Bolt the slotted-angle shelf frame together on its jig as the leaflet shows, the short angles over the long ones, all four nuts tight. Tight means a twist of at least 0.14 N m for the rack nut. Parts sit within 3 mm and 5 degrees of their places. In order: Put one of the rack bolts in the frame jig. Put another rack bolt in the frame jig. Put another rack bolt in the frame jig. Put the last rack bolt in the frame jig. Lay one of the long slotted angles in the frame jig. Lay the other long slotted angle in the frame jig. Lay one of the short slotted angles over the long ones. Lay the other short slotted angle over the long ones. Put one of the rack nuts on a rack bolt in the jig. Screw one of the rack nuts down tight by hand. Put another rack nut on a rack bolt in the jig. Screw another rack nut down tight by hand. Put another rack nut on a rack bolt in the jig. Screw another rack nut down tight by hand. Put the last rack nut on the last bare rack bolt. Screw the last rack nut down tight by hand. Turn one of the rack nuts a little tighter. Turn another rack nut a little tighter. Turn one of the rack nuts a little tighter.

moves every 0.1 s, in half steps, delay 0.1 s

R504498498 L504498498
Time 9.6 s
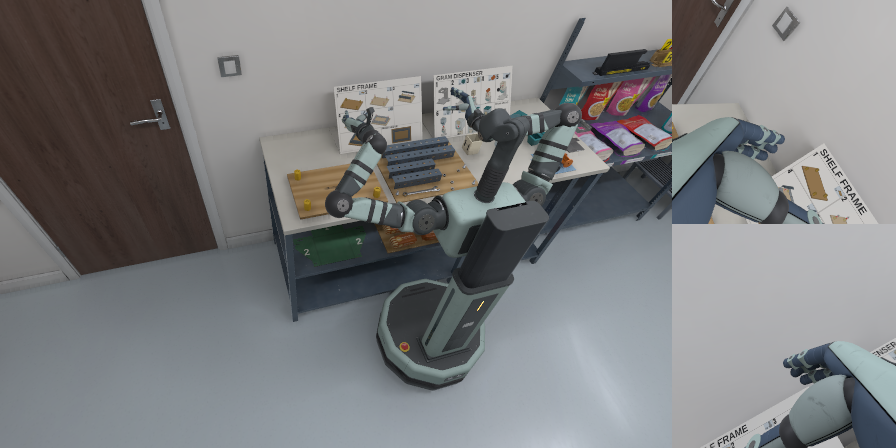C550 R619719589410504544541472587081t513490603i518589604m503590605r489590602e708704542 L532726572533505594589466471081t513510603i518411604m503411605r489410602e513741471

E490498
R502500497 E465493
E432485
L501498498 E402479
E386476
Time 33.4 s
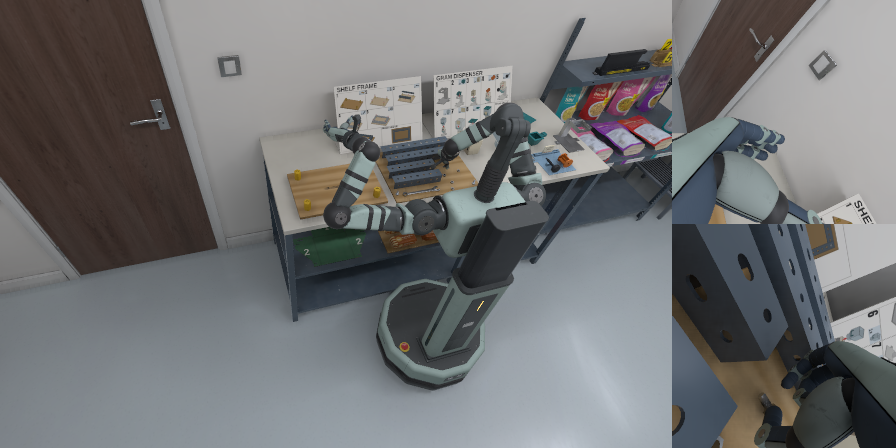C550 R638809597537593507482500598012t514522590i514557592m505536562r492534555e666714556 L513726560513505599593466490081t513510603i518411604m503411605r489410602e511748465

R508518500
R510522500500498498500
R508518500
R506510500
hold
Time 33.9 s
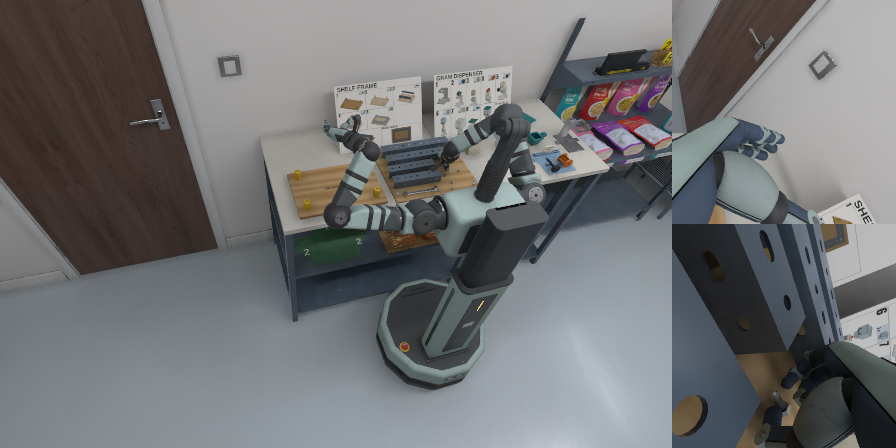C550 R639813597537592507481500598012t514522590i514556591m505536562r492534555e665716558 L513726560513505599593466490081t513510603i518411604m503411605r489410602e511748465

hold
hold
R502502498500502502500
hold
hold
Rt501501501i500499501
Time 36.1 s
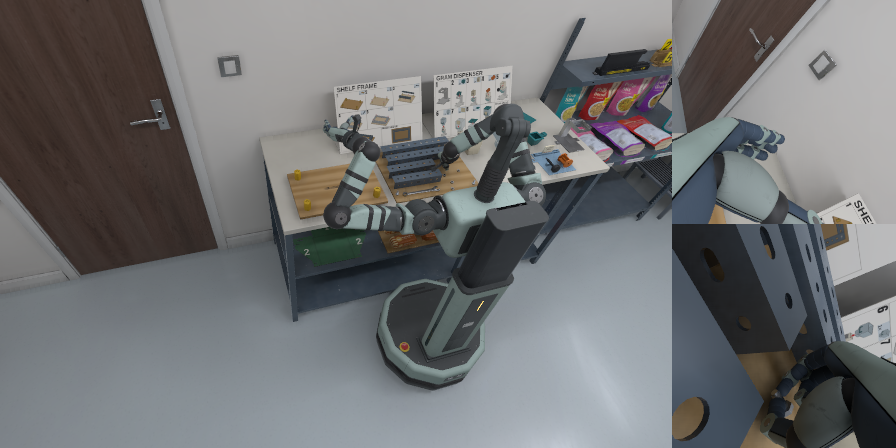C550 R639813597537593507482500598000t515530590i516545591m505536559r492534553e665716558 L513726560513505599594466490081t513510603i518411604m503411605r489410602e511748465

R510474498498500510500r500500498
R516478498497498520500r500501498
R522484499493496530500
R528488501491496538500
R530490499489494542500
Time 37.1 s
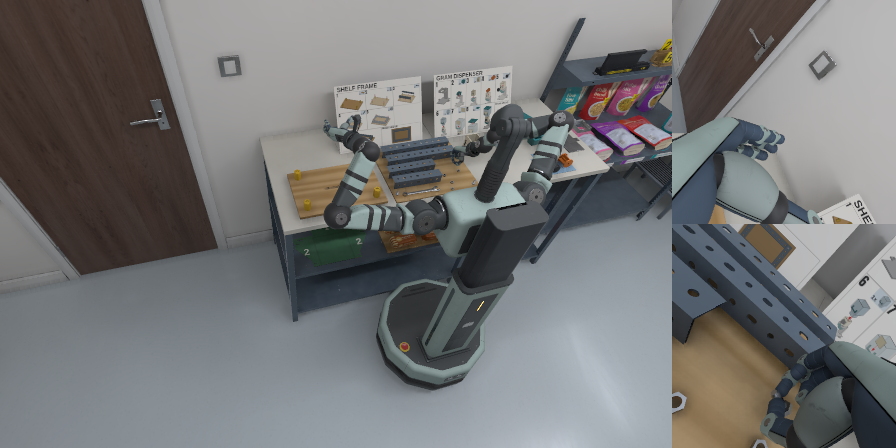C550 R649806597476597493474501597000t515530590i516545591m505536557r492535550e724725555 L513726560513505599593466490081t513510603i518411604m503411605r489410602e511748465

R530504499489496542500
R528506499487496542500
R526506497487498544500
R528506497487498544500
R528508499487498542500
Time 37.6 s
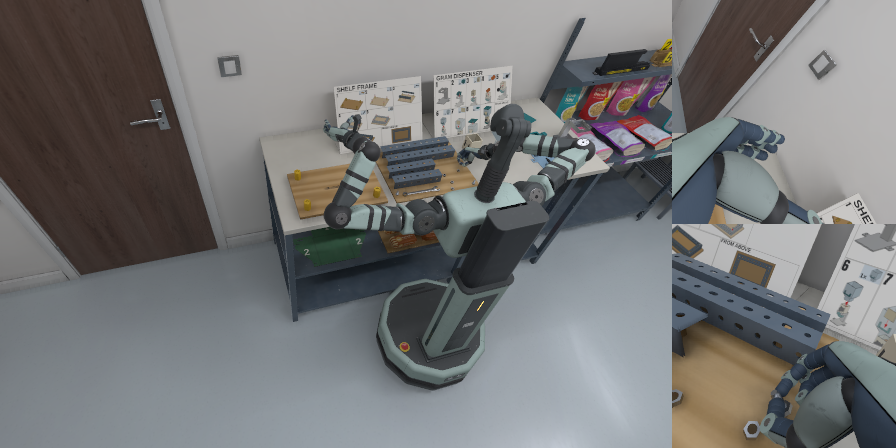C550 R655807596444581483472501596000t515530590i516545591m505536557r492535550e744744546 L514726560513505599594466490081t513510603i518411604m503411605r489410602e511748465

R526508499487496540500
R522508499489498534500
R516506498493498528500
R508502498496500516500
R504500498
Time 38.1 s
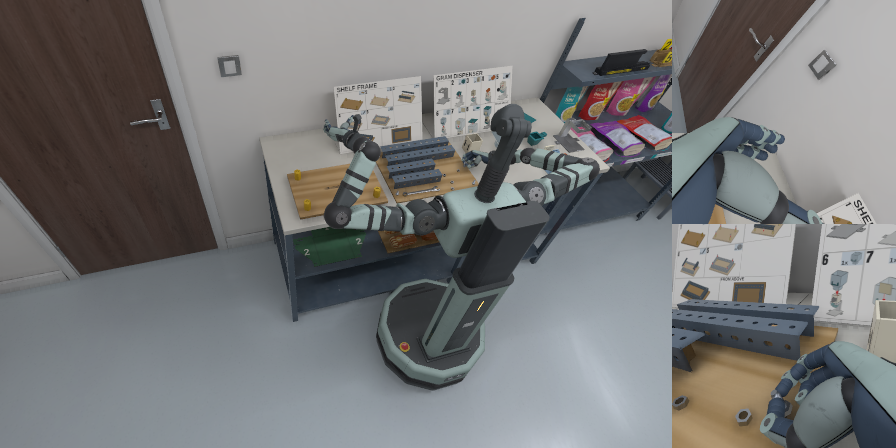C550 R660808596422558475469500595000t515530590i516545591m505536557r492535550e752759537 L514726560513505599594466490081t513510603i518411604m503411605r489410602e511748465

hold
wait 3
R498498498
R496496496
hold
hold
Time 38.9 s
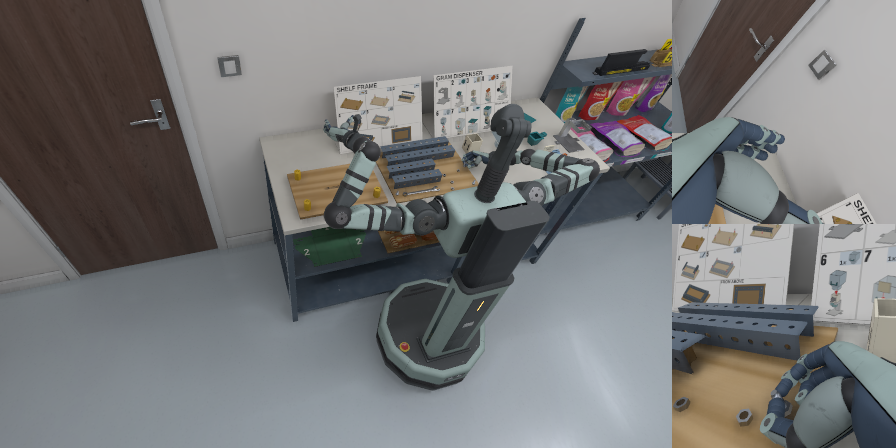C550 R659808596422557475469500595000t515530590i516545591m505536557r492535550e753760536 L514726560513505599594466490081t513510603i518411604m503411605r489410602e511748465

hold
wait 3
R502508498498500504500
R502514498496500508500
R502512498
R500504498
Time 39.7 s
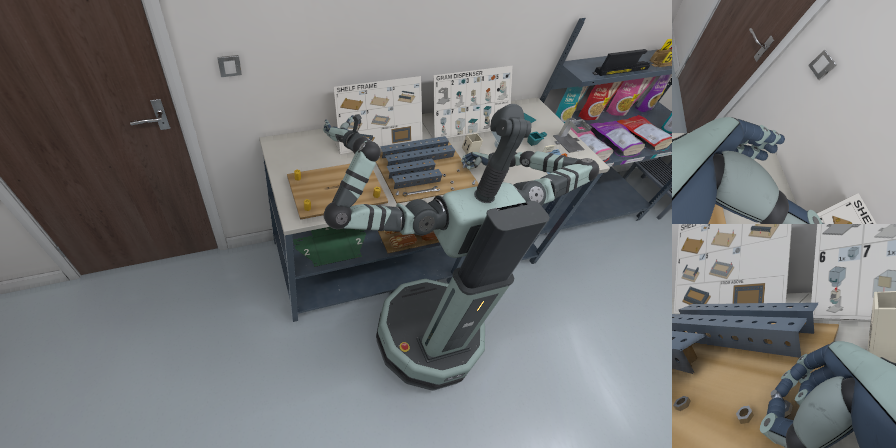C550 R659810596420554474469501595000t515530590i516545591m505536557r492535550e752760537 L514726560513505599594466490081t513510603i518411604m503411605r489410602e511748465

hold
hold
hold
R502500498500500502500
R502502498
R502504498
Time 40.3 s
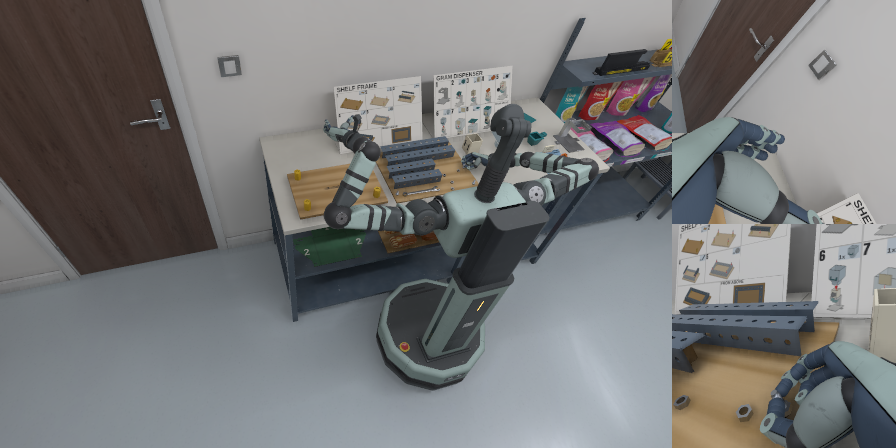C550 R659810596419553474469501595000t515530590i516545591m505536557r492535550e752760537 L514726560513505599594466490081t513510603i518411604m503411605r489410602e511748465

hold
R500498498
hold
hold
hold
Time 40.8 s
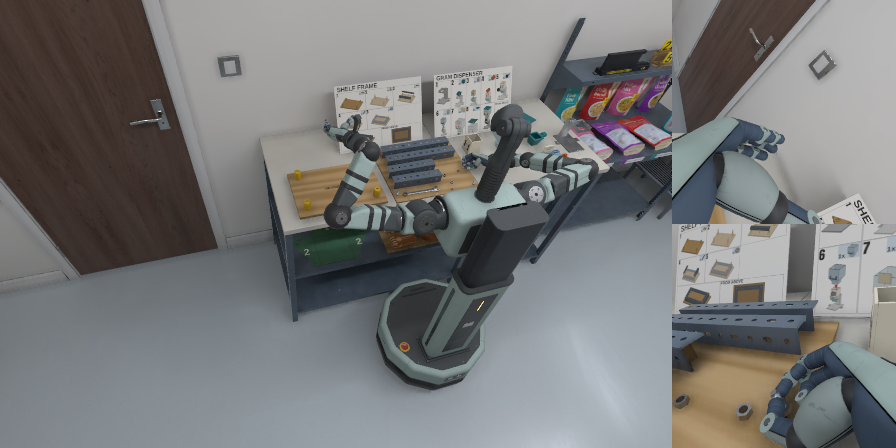C550 R659810596419553474469501595000t515530590i516545591m505536557r492535550e752760537 L514726560513505599594466490081t513510603i518411604m503411605r489410602e511748465

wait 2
Ri500498499
Rt500501500i500499500
Rt500499500i500501500
hold
Rt500499500
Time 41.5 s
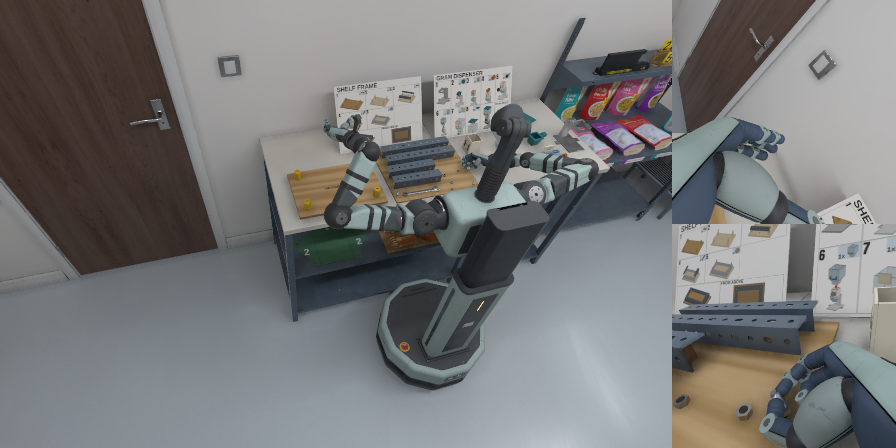C550 R659810596419553474469500595000t515529591i516546592m505536557r492535550e752760537 L514726560513505599594466490081t513510603i518411604m503411605r489410602e511748465

Rt500499500i500501500
Rt500498500i500502500
Rt500494500i500507500m500500501r500500501
Rt499491501i498511500m500500503r500499503
Rt499493501m500500504r500499504
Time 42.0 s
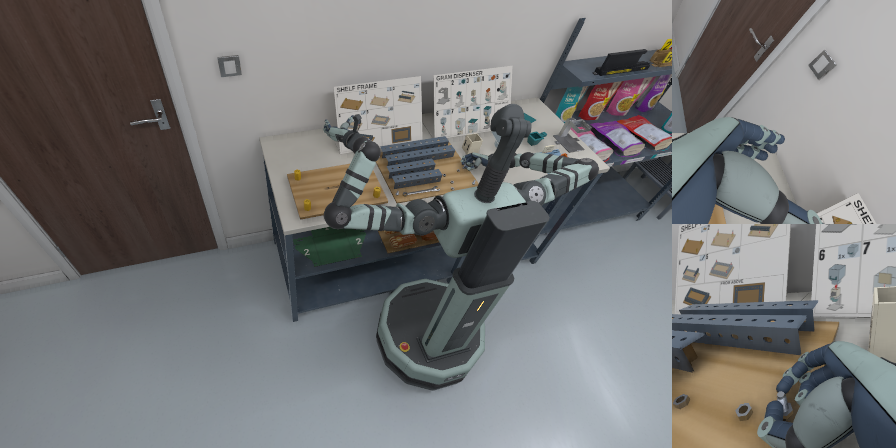C550 R659810596419553474469500595008t515523591i516552592m505536558r492535551e752760537 L514726560513505599594466490081t513510603i518411604m503411605r489410602e511748465

Rt499498500m500500504
Rt500500499r500500502
hold
Rr500500501
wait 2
R502480498m500500501
R504464500502500498500
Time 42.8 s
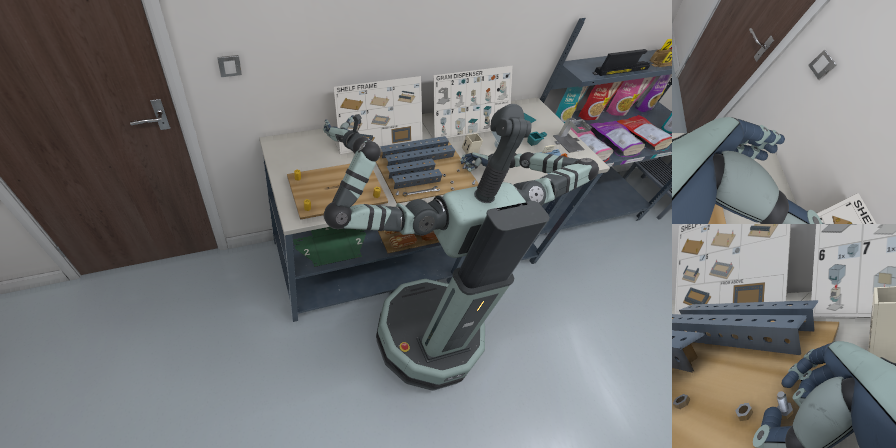C550 R659810596419553474469500595014t514521590i514558592m505536562r492534555e752760537 L514726560513505599594466490081t513510603i518411604m503411605r489410602e511748465

R504460498504500490500
R502466498503504478500
R500474498507508464500
R498480498511508454500
R498482498512510448500
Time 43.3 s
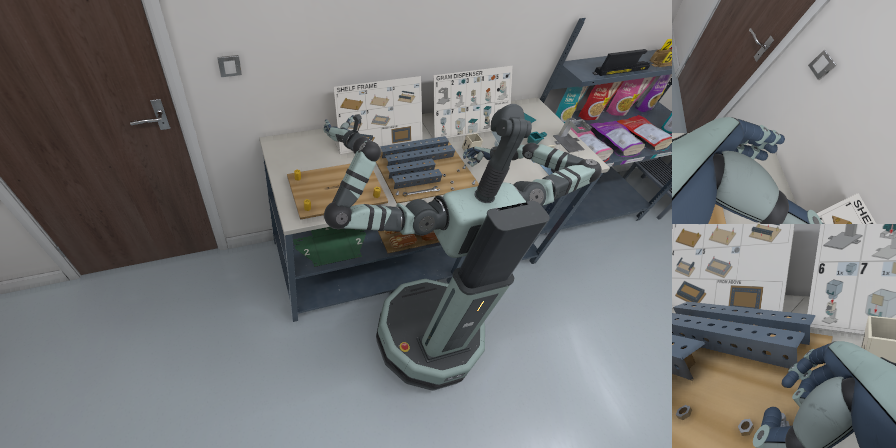C550 R660803596428566478473502596014t514521590i514558592m505536563r492534555e753758535 L514726560513505599594466490081t513510603i518411604m503411605r489410602e511748465

R500482498512510444500
R498482496512510444500
R498482496512512444500
R498484496512512446500
R498484498511510450500
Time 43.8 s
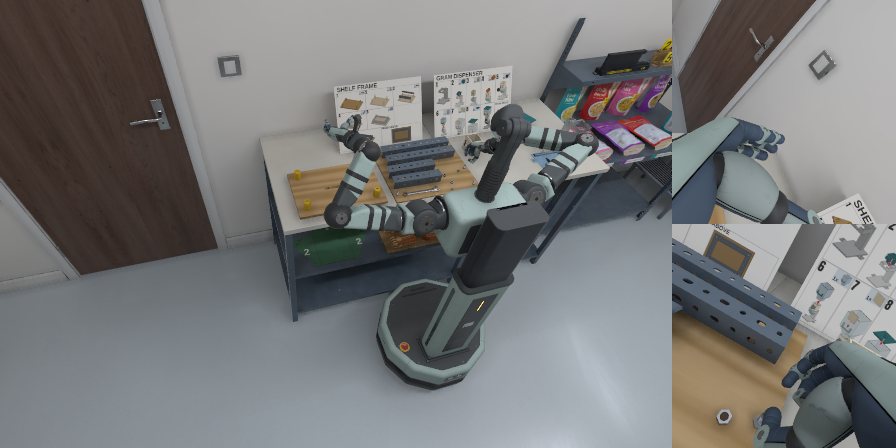C550 R661799596468594492483502599014t514521590i514558592m505536563r492534555e739732546 L514726560512505599594466490081t513510603i518411604m503411605r489410602e511748465

R498488498509508460500
R498492498505506470500
R500498498504502484500
hold
R504500498500500500500
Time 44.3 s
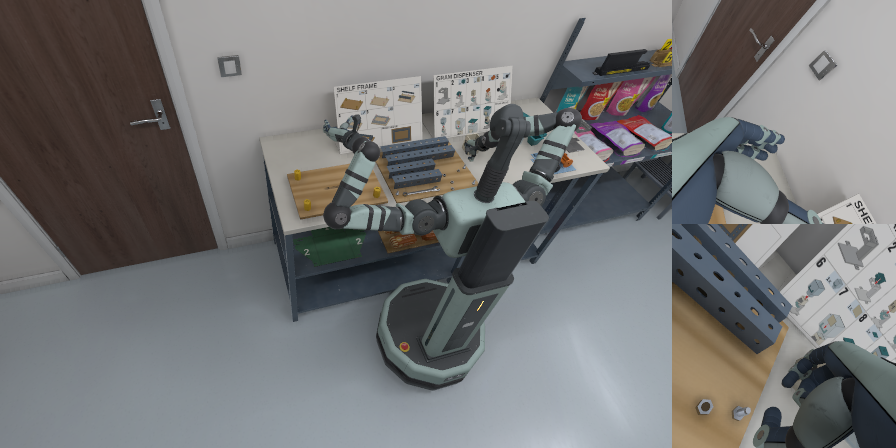C550 R661797596500600501490499600014t514521590i514558592m505536563r492534555e717713550 L513726560512505599593466490081t513510603i518411604m503411605r489410602e511748465

hold
hold
Rt500498503i499503504
Rt500490511i498513512
Rt500479514i498524513
Rt499473510i499524508
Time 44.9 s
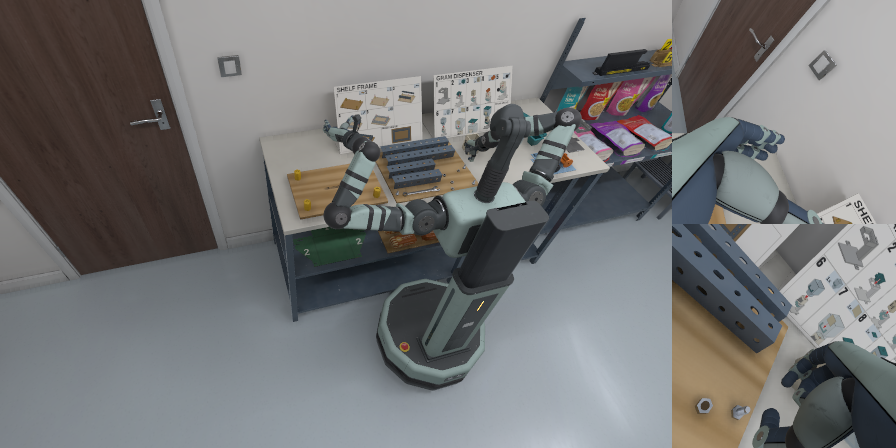C550 R661797596500600500490500600018t514518594i513562597m505536563r492534555e717713550 L513726560513505599594466490081t513510603i518411604m503411605r489410602e512748465

Rt500479504i501518501
Rt499488499
Rt499495499
hold
hold
hold
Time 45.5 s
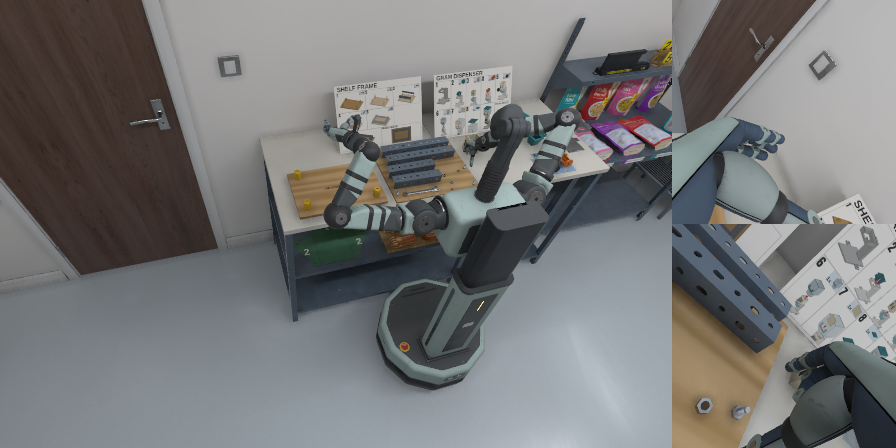C550 R661797596500600500490500600059t513490603i513588604m505536563r492534555e717713550 L513726560513505599594466490081t513510603i518411604m503411605r489410602e511748465

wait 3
Rt500503501i499499500
R502502498t500507501i499496501
R502504498t500511501i499493501
R502504498t500511500i500492500
R502504498t500511500i500492499
R502506498t500511500
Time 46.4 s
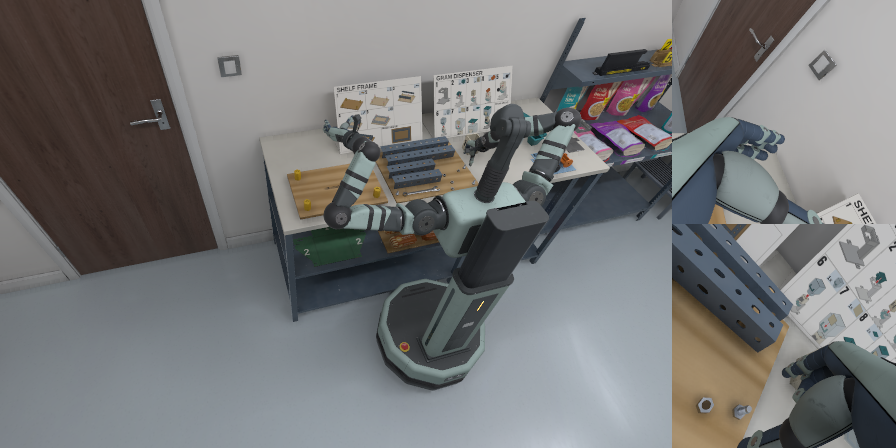C550 R661798596500600500490500600043t513502605i512577607m505536563r492534555e716714551 L513726560513505599594466490081t513510603i518411604m503411605r489410602e511748465

R502508498t500511500i500495499
R502508500t500512500i500493500
R502508500502500502500t500510500i500490500
R502508498t500509500i500489500
R504508496t500508500i500489500
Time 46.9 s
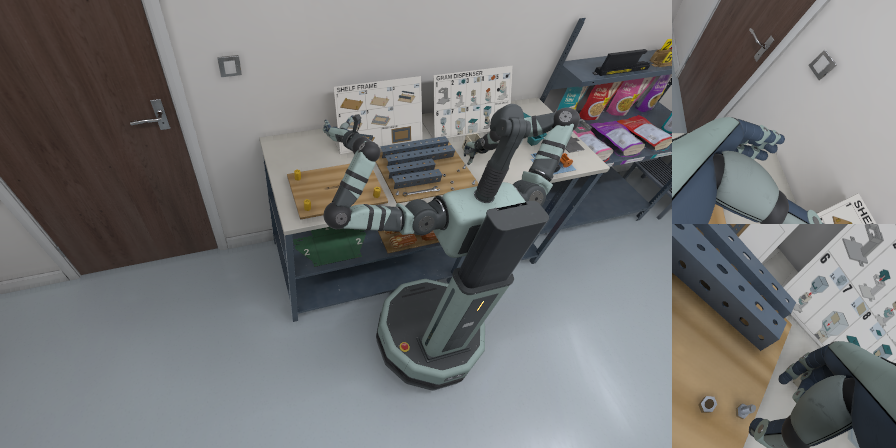C550 R661800596500600501490499600023t513516605i512568605m505536563r492534555e716715552 L513726560513505599594466490081t513510603i518411604m503411605r489410602e511748465

R502508498t500503500i500495500
R502508500t500503500i500495500
R502508500t500503499i501496499
R502508498t501512496i502487496m500500498r500500499
R502508498t500501500i500498500m500501500r500500501
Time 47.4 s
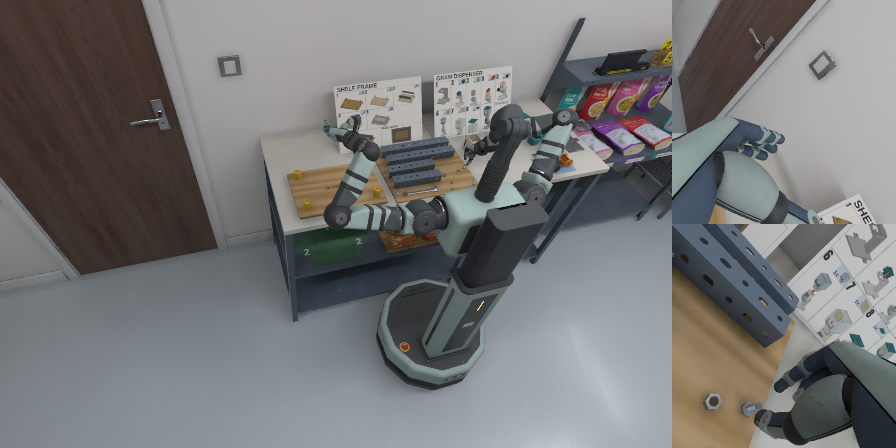C550 R661802596499600501490499600011t513523605i513557605m505536563r492534555e716716553 L513726560513505599594466490081t513510603i518411604m503411605r489410602e511748465

R502508498t500506499i500494499m500500499r500500499
R502508498t499495502i499506502m500500501r500500501
R502508498t500501500i500499500
R502508498t500496501i500504501
R502508498
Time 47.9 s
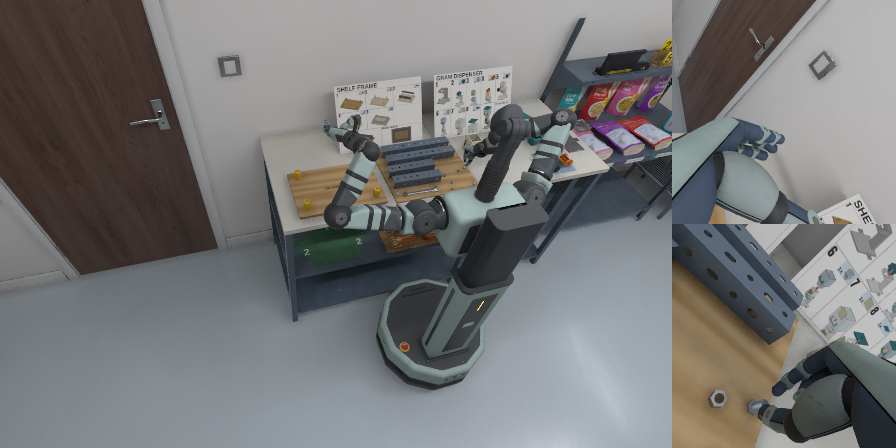C550 R662805596499600501490499600005t513527604i513553605m506536562r492534556e715717554 L513726560513505599594466490081t513510603i518411604m503411605r489410602e511748465

R502508500e504512510
R502508500t500498500e504512508
R502508498e500508506
R502506498e498504504
R500504498i499500500e498502504
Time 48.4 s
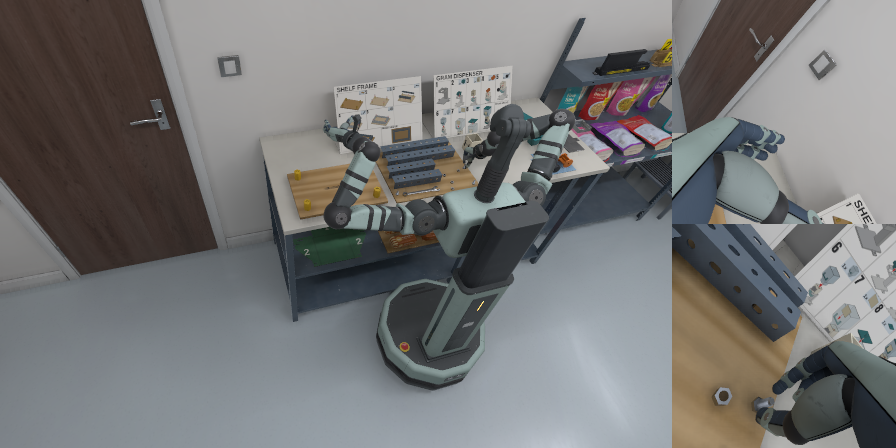C550 R662807596499600501490499600009t513524604i513555605m506536562r492534556e716719556 L514726560513505599594466490081t513510603i518411604m503411605r489410602e512748465

R500504498e498502504
R502504498e498502504
R502504500
hold
hold
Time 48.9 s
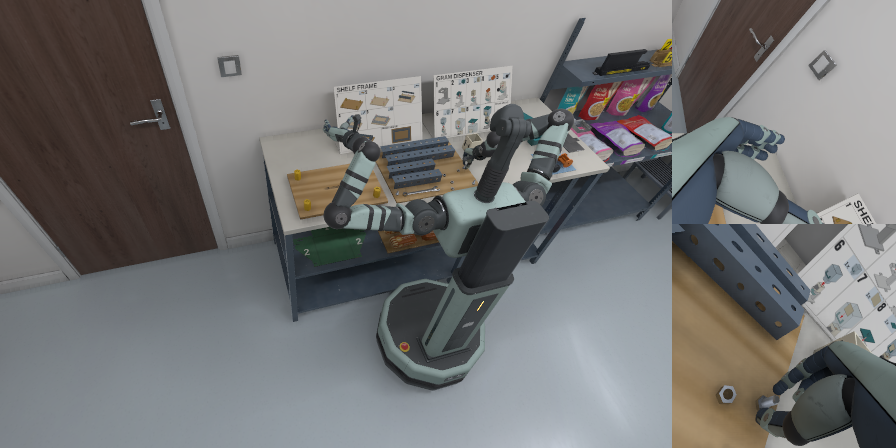C550 R661808596499600501490499600009t513524604i513555605m506536562r492534556e715719557 L514726560513505599594466490081t513510603i518411604m503411605r489410602e511748465

hold
hold
hold
R504500498
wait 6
R500498500
hold
hold
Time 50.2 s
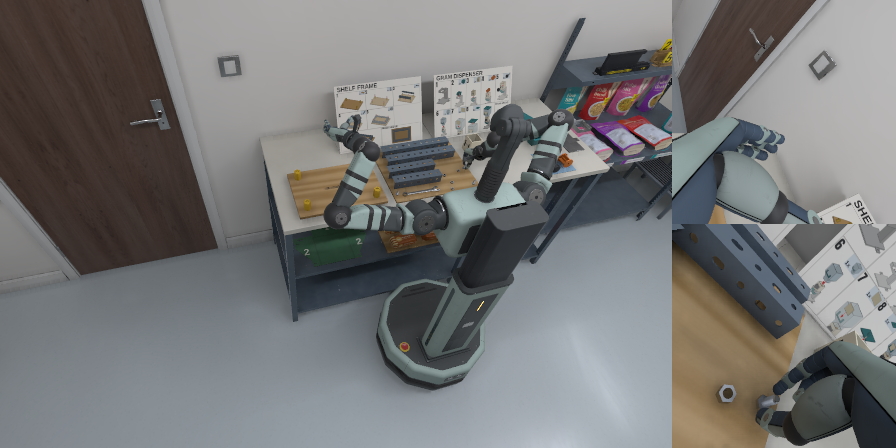C550 R662808596499600501490499600009t513524604i513555605m506536562r492534556e715719557 L513726560513505599594466490081t513510603i518411604m503411605r489410602e511748465

hold
Rt500503500i500497500
Rt500504500i501496500
Ri501496500
Rt500504500i501495500
Rt500504500i500496500
Ri500496500
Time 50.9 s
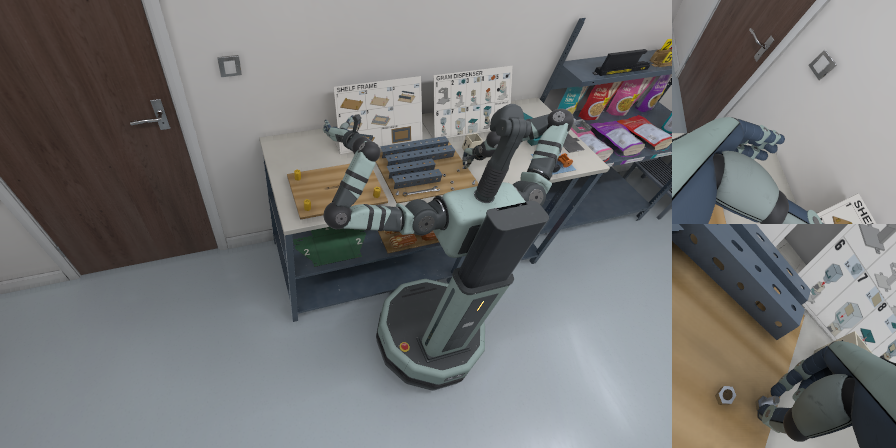C550 R662808596499600501490499600003t513528604i514550605m506536562r492534556e715719557 L513726560513505599594466490081t513510603i518411604m503411605r489410602e511748465

Rt499504500i500495500
Rt500501500i500499500
Rt500503499i501496499m500500498r500500498
Ri501496498m500500497
R500488498t501506498i501494498r500500497
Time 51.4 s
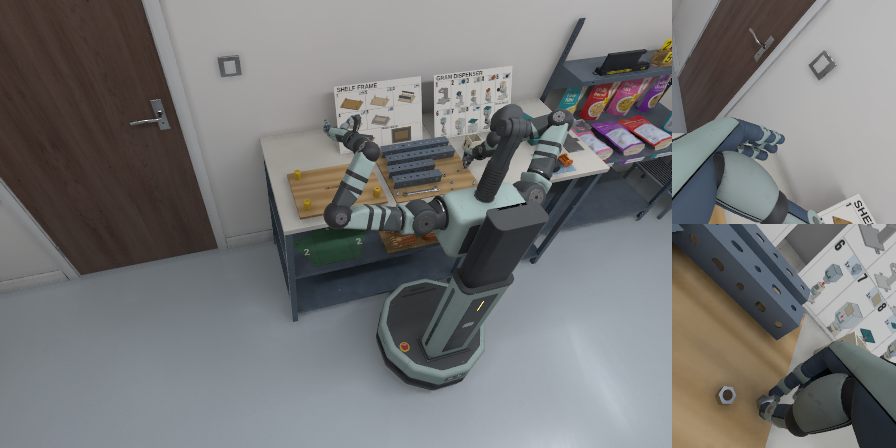C550 R661808596499600501490499600000t513530605i513548606m506536562r492534556e715719557 L513726560513505599594466490081t513510603i518411604m503411605r489410602e511748465

R500468498m500500497
R500444498502498502500r500500498
R498422498r500501498
R482418499500492500500
R456432501500480498500
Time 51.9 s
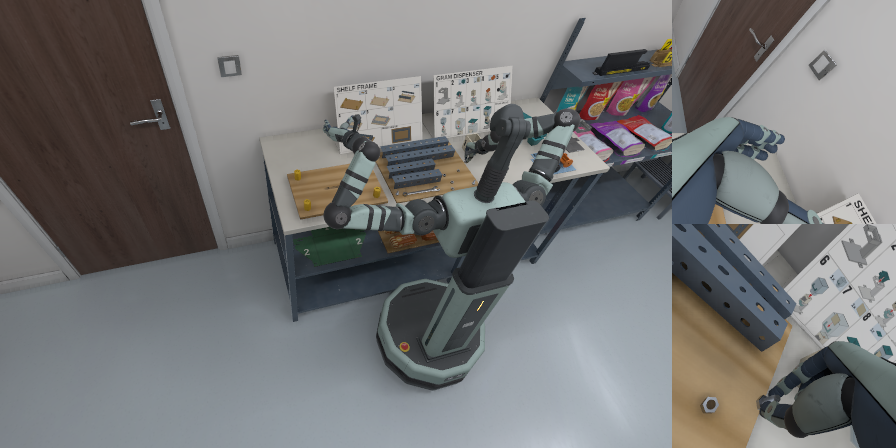C550 R661797596498600502489498599000t513531604i514547605m506537558r492534552e718714550 L514726560513505599594466490081t513510603i518411604m503411605r489410602e511748465

R426454502500468498500
R404478505498458498500
R394494505498454500500
R396500505500454500500e449510538
R412500501500460500500
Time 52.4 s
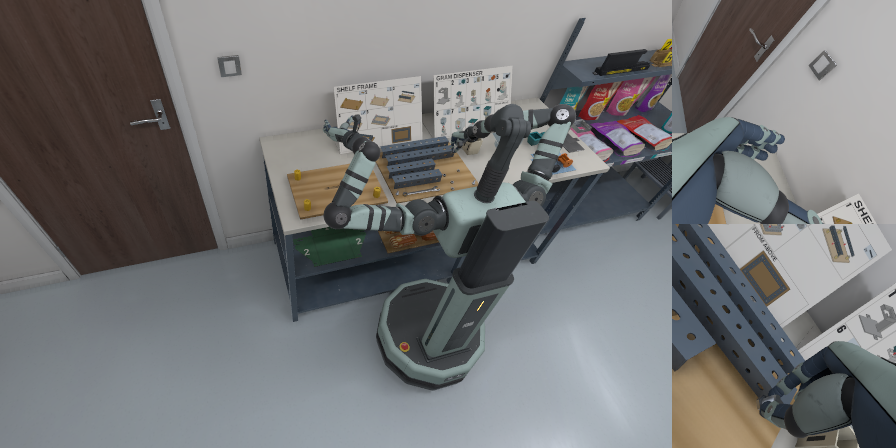C550 R638787598500600501456499590000t513531604i514547605m506536558r492535551e706711553 L513726560512505599593466490081t513510603i518411604m503411605r489410602e511748465

R434498500500470502500
R460498499500482502500
R484498500500492502500
hold
hold
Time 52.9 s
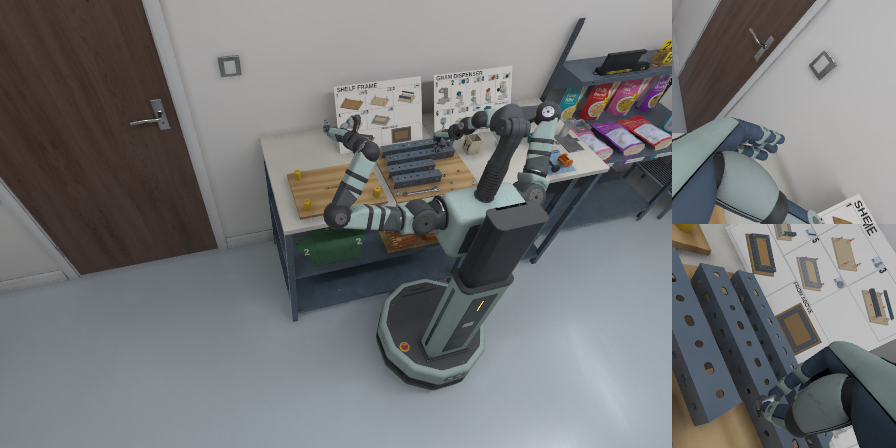C550 R624787598500600500439499580000t513531604i514547605m506536558r492535551e700712556 L513726560513505599593466490081t513510603i518411604m503411605r489410602e511748465

R504500498
B500501502
B502504510
B503508520
B505511531
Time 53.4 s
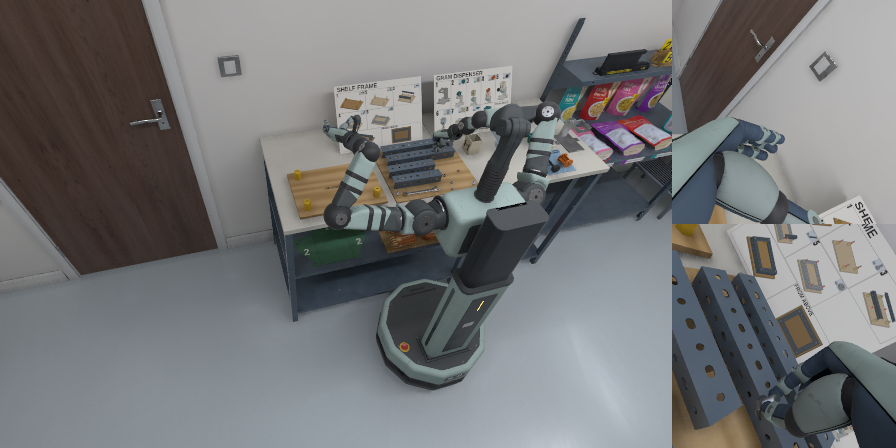C550 R622787598499600500438499578000t513531604i514547605m506536558r492535551e696712558 L511726557511505599594466492081t513510603i518411604m503411605r489410602e510748461

B506515541
B507519550
B508523558
B509525566
B510527572
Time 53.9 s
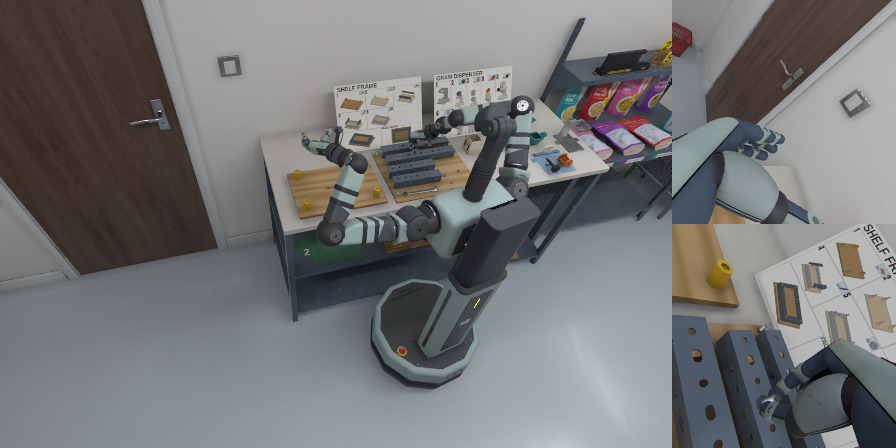C550 R594787594499600500427499568000t513531604i514547605m506536558r492535551e675712566 L491726538495505600594466506081t513510603i518411604m503411605r489410602e505748443

B510529576
B510530579
B510530579
B511530579
B511530579
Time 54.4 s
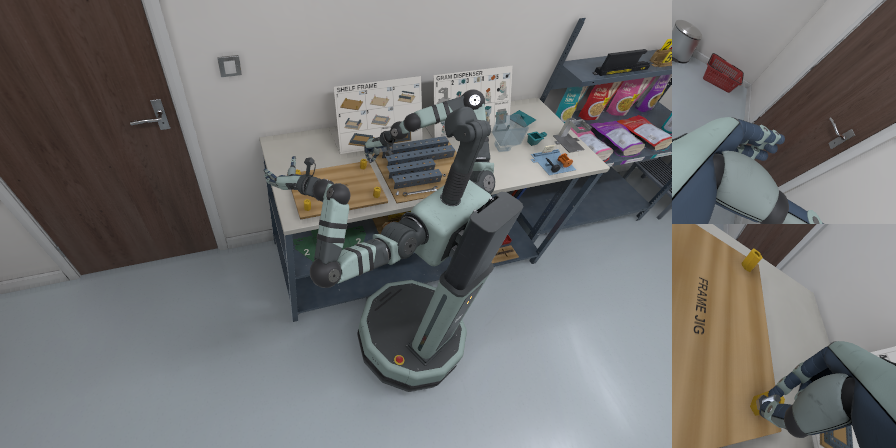C550 R545787576499600500411499545000t513531604i514547605m506536558r492535551e631712573 L462726493467505594588466532081t513510603i518411604m503411605r489410602e503748407

B510529576
B509527570
B509525565
B508521557
B507518548
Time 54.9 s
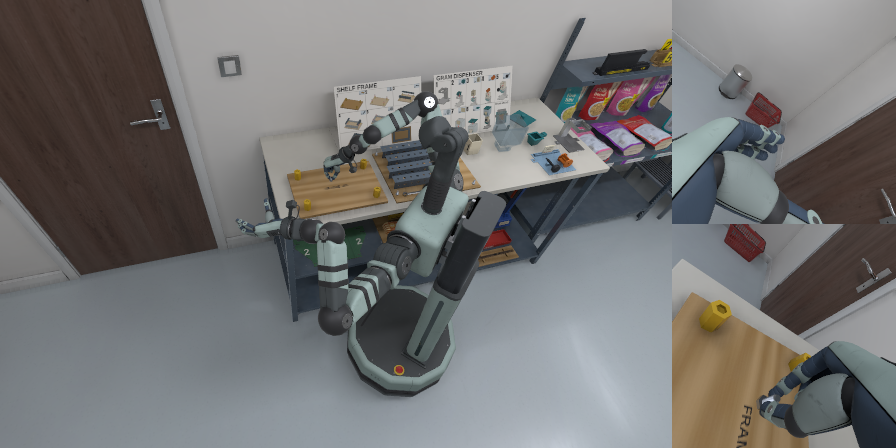C550 R504787547499600500402499519000t513531604i514547605m506536558r492535551e589712567 L448726444443505582576466555081t513510603i518411604m503411605r489410602e510748372

B505515539
B504511530
B503507519
B502503508
hold
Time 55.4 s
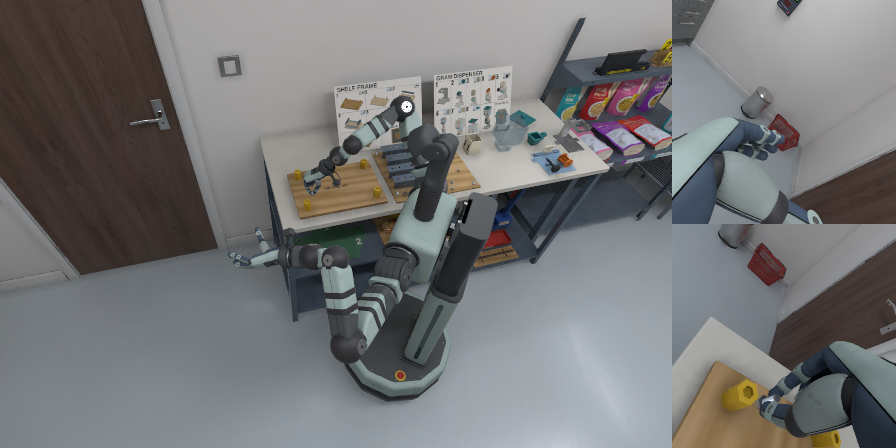C550 R488787528499600500400499505000t513531604i514547605m506536558r492535551e569712560 L446726419432505574568466565081t513510603i518411604m503411605r489410602e517748356

hold
hold
hold
hold
hold
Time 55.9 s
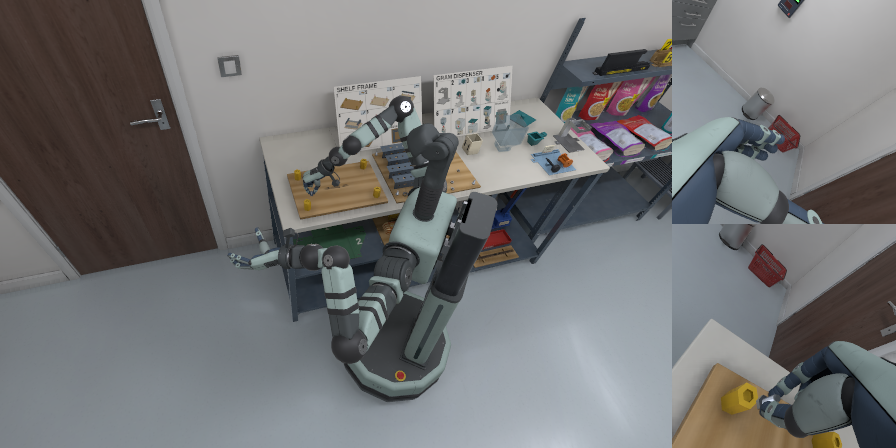C550 R488787528499600500400499505000t513531604i514547605m506536558r492535551e568712560 L446726419432505573568466565081t513510603i518411604m503411605r489410602e517748356

hold
R496510501
R489522499
R485530498
R486532499
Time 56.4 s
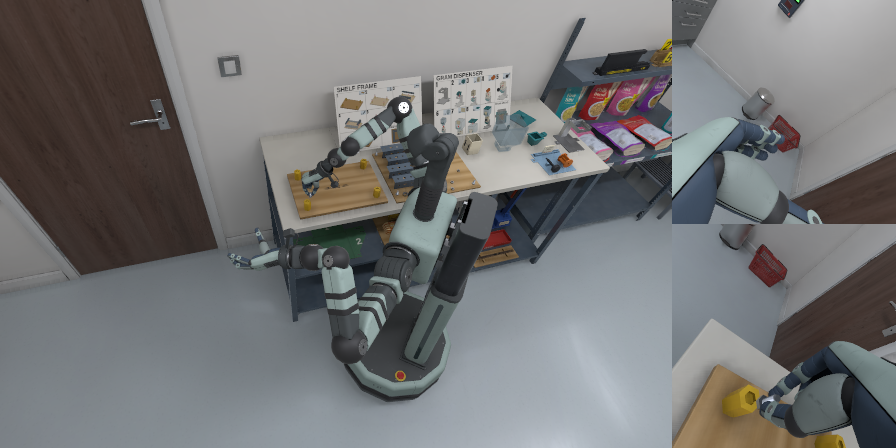C550 R486790528499600500400499505000t513531604i514547605m506536558r492535551e566713559 L446726419432505573568466565081t513510603i518411604m503411605r489410602e517748356

R492530500
R499526501
R501514501
hold
hold
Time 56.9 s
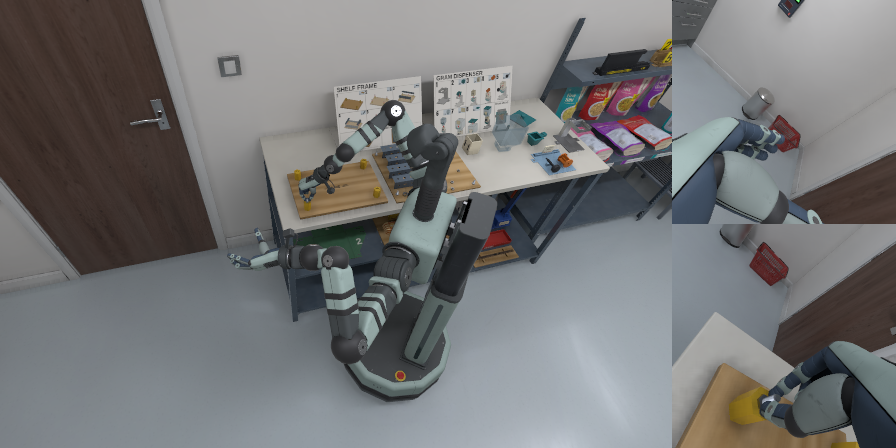C550 R484797528499600500400499505000t513531604i514547606m506536558r492535551e562716559 L446726419432505573568466565081t513510603i518411604m503411605r489410602e517748356

hold
Rt500502499i500497499
Rt501500500i500499500
Rt500499500i500501500
Ri500501500
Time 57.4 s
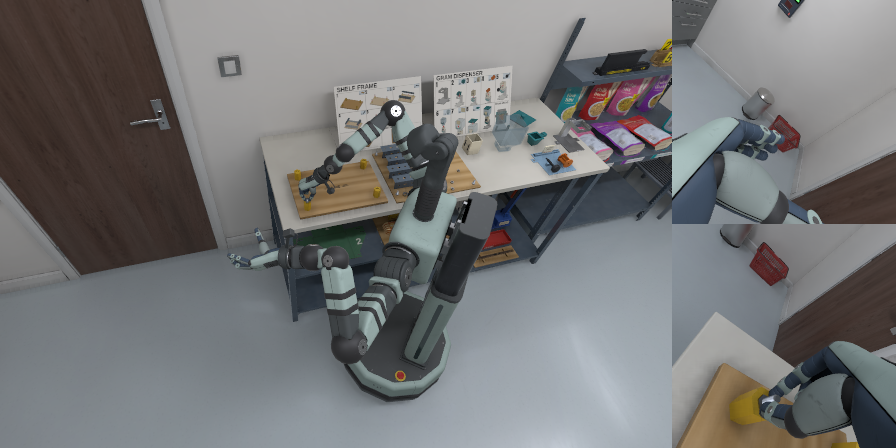C550 R484797528499600500400499505000t513530604i513547606m506536558r492535551e562716559 L446726419432505573568466565081t513510603i518411604m503411605r489410602e517748356

Rt500499500i500501500
Rt500499500i500502500
Rt500495500i500505500
Rt500495500i499506500m500500502r500499502
Rt500496500r500499503
